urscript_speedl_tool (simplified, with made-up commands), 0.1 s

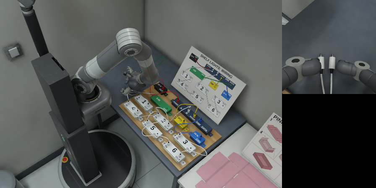R -111 1304 1169, -59 72 35, 32 -19 93, 22, tips 0 -24 157, 30 125 157, 0 22 160, -30 124 157. Base. Camera 2187, 0 76 64, 100 0 0

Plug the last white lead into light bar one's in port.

speedl(in_tool([-0.006, -0.003, 0.008, 0.00, 0.00, 0.00]), a=5)
rq_move(218)
set_thumb([0.000, 0.000, 0.000])
set_index([0.000, 0.000, 0.000])
set_middle([0.000, 0.000, 0.000])
set_ring([0.000, 0.000, 0.000])
set_base([0.000, 0.000, 0.00])
